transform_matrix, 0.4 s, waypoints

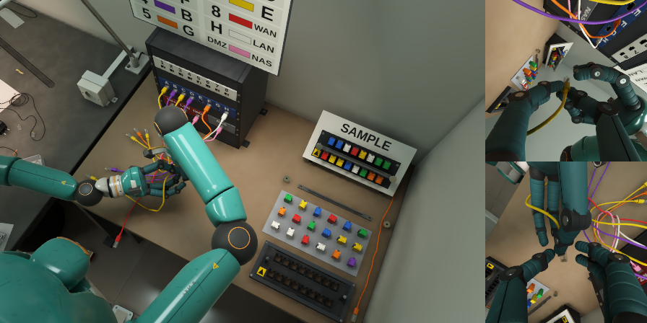R 509 -67 174, 0 -1 -100, 69 73 -1, 30, tips 0 -26 146, 12 21 146, -12 22 146. L 488 -63 167, 68 -73 -3, 39 32 86, 12, tips 0 7 145, 12 -11 143, -12 -33 147. Base. Camera 162 -394 1171, 40 17 -90, 46 -89 3
right matrix: -0.725 0.688 -0.004 0.509 0.689 0.725 -0.006 -0.067 -0.001 -0.007 -1.000 0.174; gripper: 0.030; thumb: 0.000 -0.026 0.146; index: 0.012 0.021 0.146; middle: -0.012 0.022 0.146
left matrix: 0.620 0.392 0.680 0.488 0.598 0.325 -0.733 -0.063 -0.508 0.861 -0.033 0.167; gripper: 0.012; thumb: 0.000 0.007 0.145; index: 0.012 -0.011 0.143; middle: -0.012 -0.033 0.147
base: 0.000 0.000 0.000

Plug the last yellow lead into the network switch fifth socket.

right matrix: -0.740 0.673 0.013 0.509 0.673 0.740 -0.011 -0.073 -0.016 0.000 -1.000 0.202; gripper: 0.031; thumb: 0.000 -0.025 0.146; index: 0.012 0.023 0.147; middle: -0.012 0.023 0.146
left matrix: 0.619 0.392 0.680 0.488 0.598 0.325 -0.732 -0.063 -0.508 0.860 -0.034 0.167; gripper: 0.000; thumb: 0.000 -0.008 0.138; index: 0.012 0.010 0.131
